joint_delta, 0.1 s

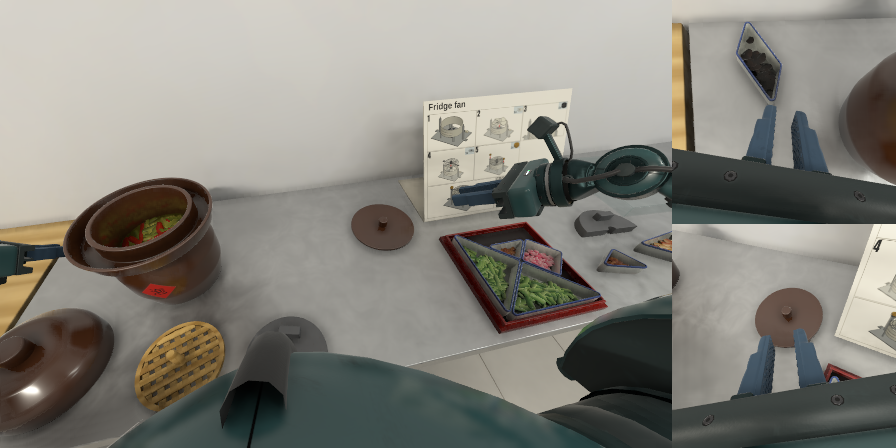R joints 27 107 -44 126 -60 18 -32, 423 -333 195, 64 46 -61, 58 -81 -1, 21. L joints 12 48 10 95 -115 72 -24, 527 441 112, 65 -25 -72, -36 -93 0, 18. Torso joints 381. Base. Camera 108 -17 510, 68 -15 -72, -22 -98 0

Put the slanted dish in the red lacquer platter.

R502500498500502500498500 L615475403400459506488500 B500500500
